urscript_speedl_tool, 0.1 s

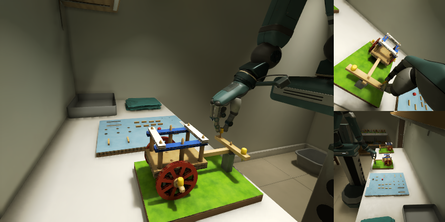R 172 190 456, 0 100 0, -98 0 -21, 2, tips 15 35 125, 16 58 126, 6 45 64. Base. Camera 326, 1 30 95, 100 -5 0

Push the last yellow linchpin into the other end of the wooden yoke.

speedl(in_tool([-0.002, -0.003, 0.021, 0.02, 0.04, 0.04]), a=5)
rq_move(255)
set_thumb([0.000, 0.000, 0.000])
set_index([0.000, 0.000, 0.000])
set_middle([0.000, 0.000, 0.000])
set_base([0.000, 0.000, 0.00])
